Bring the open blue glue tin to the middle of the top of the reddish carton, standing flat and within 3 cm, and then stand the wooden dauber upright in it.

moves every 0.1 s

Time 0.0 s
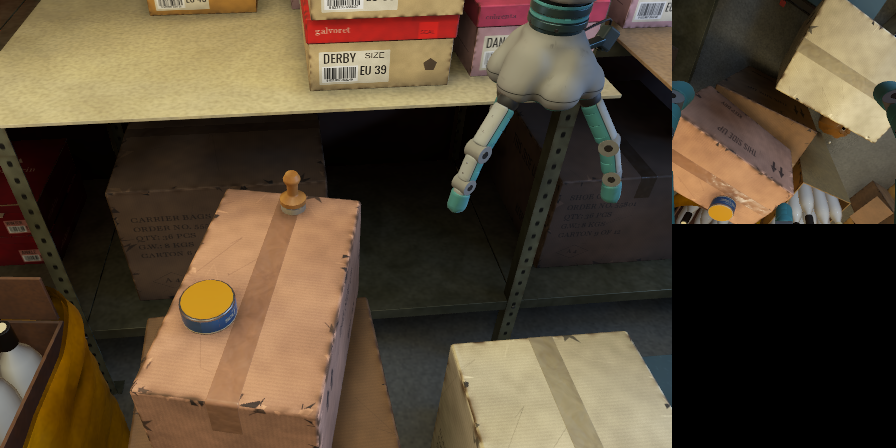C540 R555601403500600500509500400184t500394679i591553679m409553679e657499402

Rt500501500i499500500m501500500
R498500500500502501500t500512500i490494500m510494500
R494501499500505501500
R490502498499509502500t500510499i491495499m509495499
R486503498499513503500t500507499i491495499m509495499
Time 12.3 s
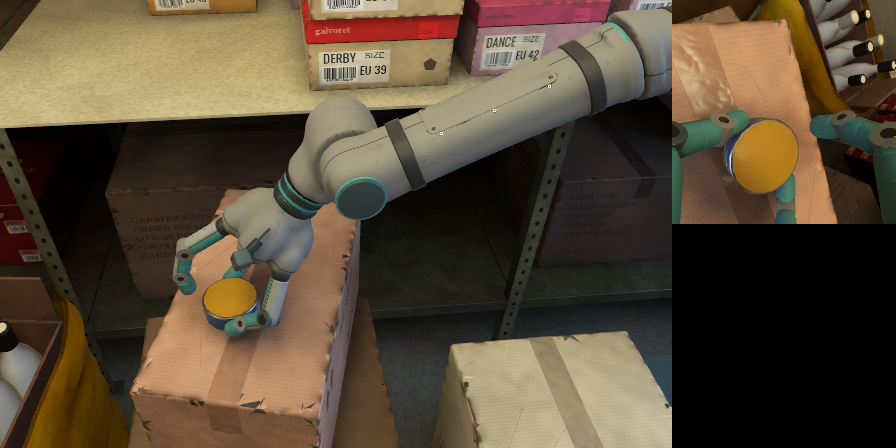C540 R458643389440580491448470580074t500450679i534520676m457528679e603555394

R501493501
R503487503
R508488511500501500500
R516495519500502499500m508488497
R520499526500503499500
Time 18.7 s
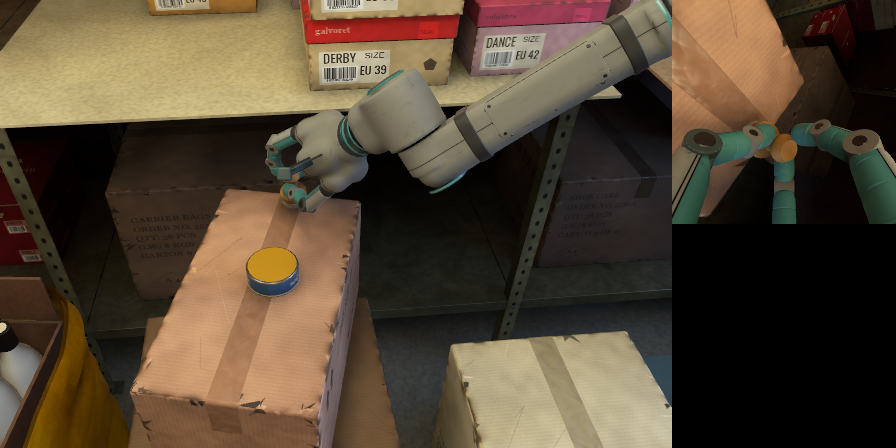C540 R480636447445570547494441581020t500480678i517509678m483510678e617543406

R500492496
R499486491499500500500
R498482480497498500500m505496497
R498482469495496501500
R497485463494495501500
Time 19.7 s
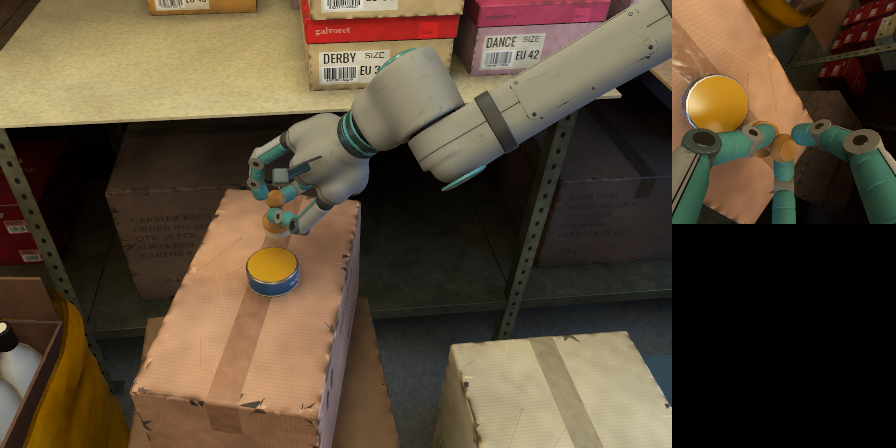C540 R476625416439574527485456588020t500480678i517509677m483510678e621535398

R497503469495497501500i497500499m505496497
R498501479497498500500
R499501489498498500500
hold
hold
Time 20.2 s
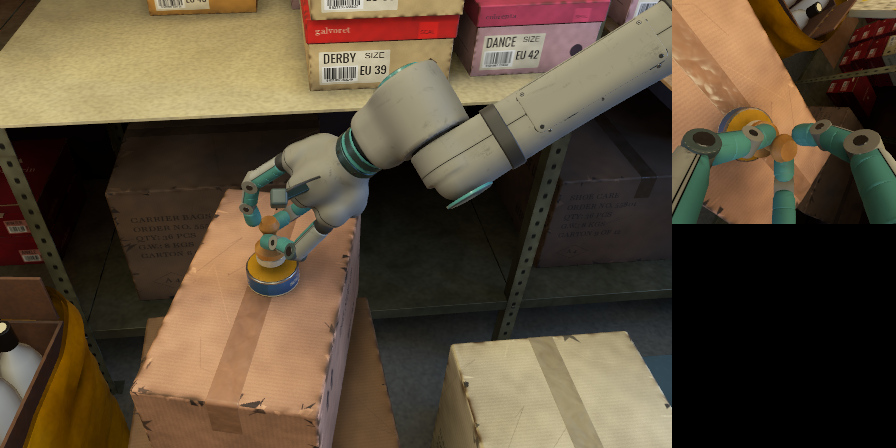C540 R475627405437575520482461590020t500480678i517510677m483510678e620535395

hold
hold
hold
R500502500
R500506500
R500508500
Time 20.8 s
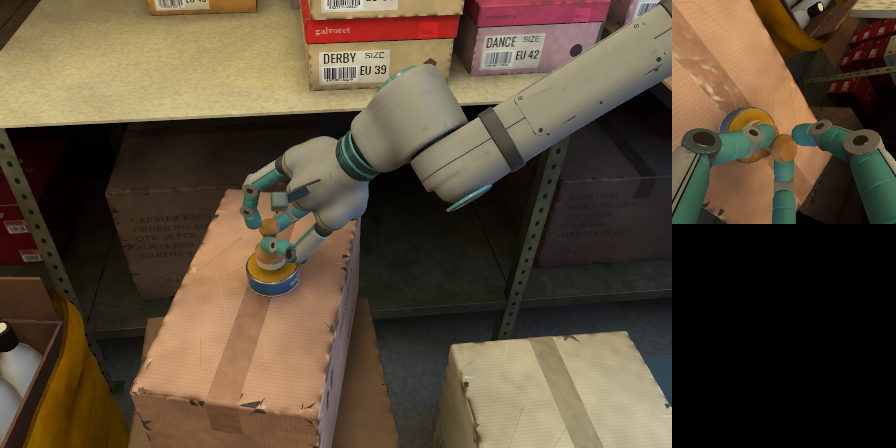C540 R475628405437575520482461590020t500480678i517510677m483510678e620535395

R500507500t500503499i498500499m504497498
R500504500t500501500i499500500m501499500
R500502500499500500500t500499500i501501500m499501500
Rt500497500i503501500m497501500
Rt500494500i504502500m496502500
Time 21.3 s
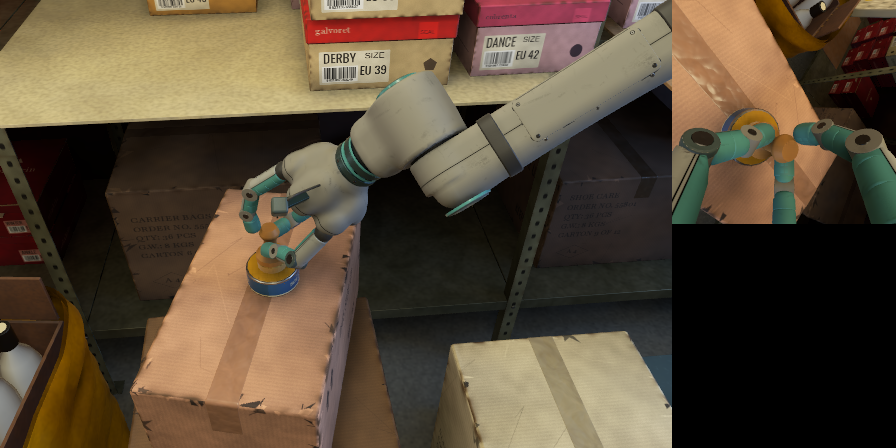C540 R475630405437575519482461590025t500478678i519511678m481511678e620536396

Rt500486500i513507500m487507500
Rt500487501i511507501
Ri509505501
hold
R500499501
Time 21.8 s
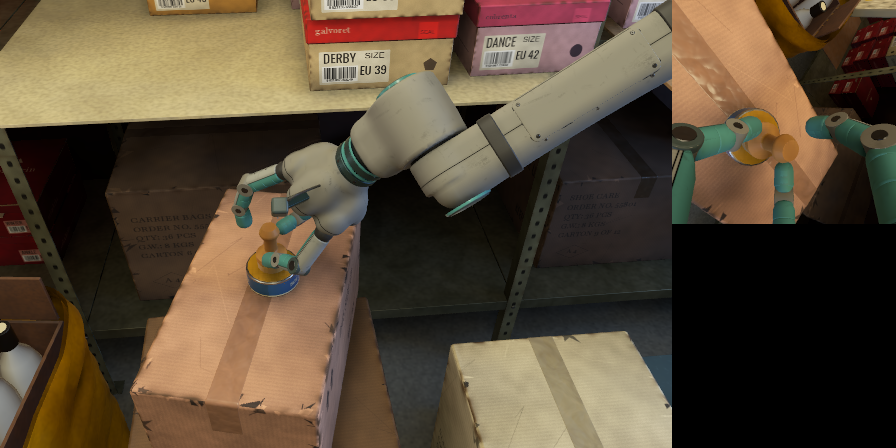C540 R475630405437575519482461590052t500464679i531518679m469518678e620536396

Rt500499500
hold
hold
R505494498
R510487497t500494500i506504500m494503500
R516477495t500482500i516510500m484509500
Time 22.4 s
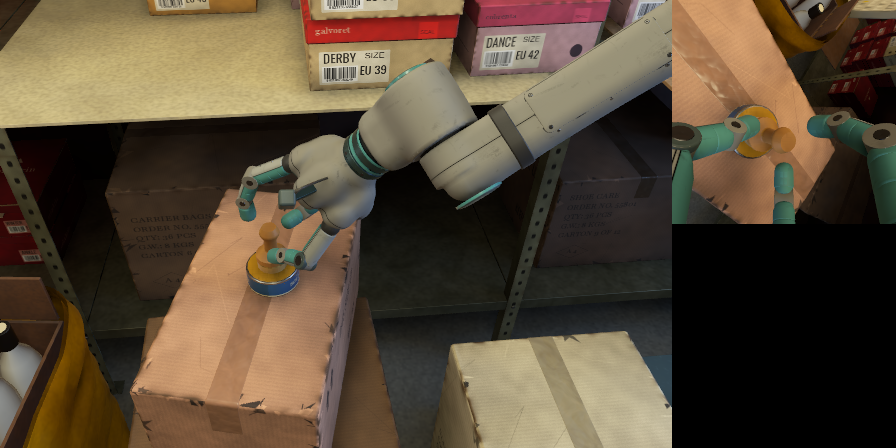C540 R478626405437575519482461590060t500460679i534520679m466519678e622534396

R521471494t500471500i525515500m475515500
R522463494t500465500i531518500m469518500
R521460494t500466500i533519500m467519500
R519461494t500464500i532518500m466519500
R517465495t500472499i522513500m478513500
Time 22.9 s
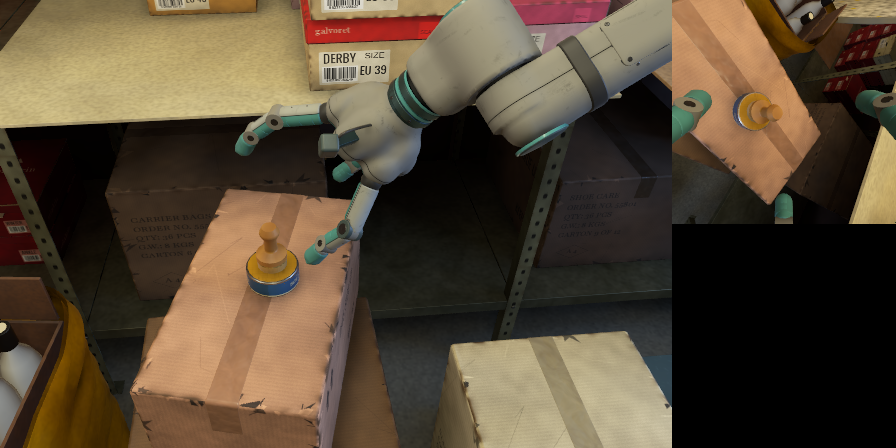C540 R489606401436575519482461590170t500404680i581547680m417547680e635521396

R513472496t500484499i515508499m485509499
R508481497t500497500i507504499
R504491498t500499500
Rt500499500
hold
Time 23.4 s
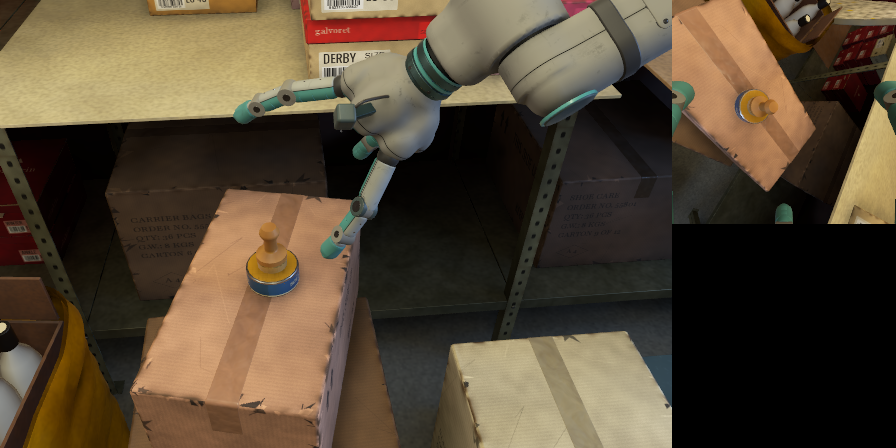C540 R492599400437575519482461590184t500394679i592553679m408553679e640516396

hold
hold
hold
hold
hold
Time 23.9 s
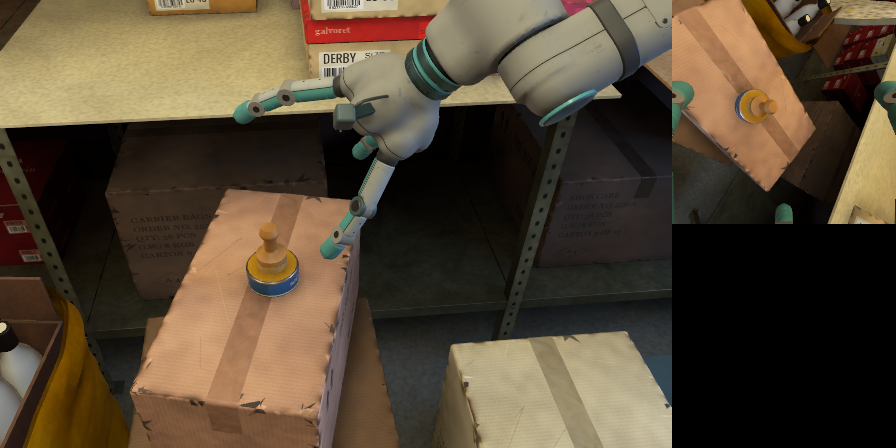C540 R492599400437575519482461590184t500394679i592553679m408553679e640516396

hold
hold
hold
hold
hold
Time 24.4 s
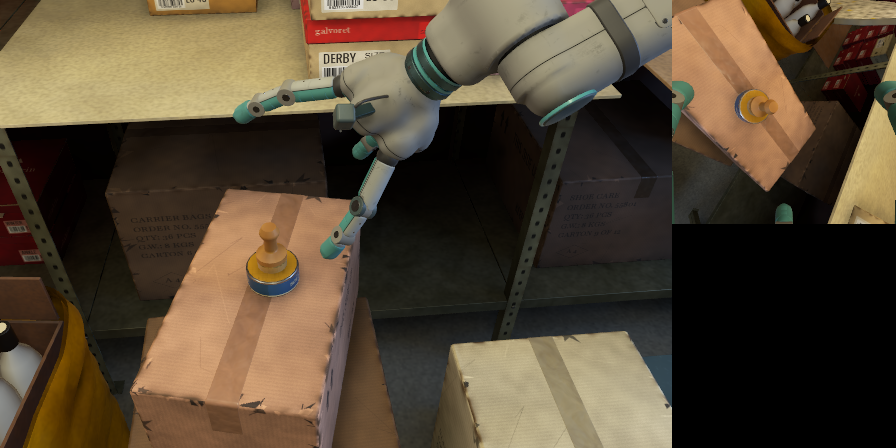C540 R492599400437575519482461590184t500394679i592553679m408553679e640516396

done
